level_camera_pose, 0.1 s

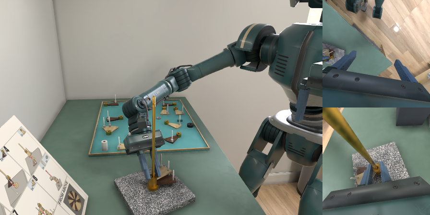R -16 437 579, 30 74 -61, -90 0 -44, 21. L 353 211 453, 0 100 0, 62 0 -78, 110. Base. Camera 504, 1 37 93, 100 -2 0
R496609395530574439410500456021 L588553363500600500562500422110 B500500500

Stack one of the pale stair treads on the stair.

R496610395529574440410500456035
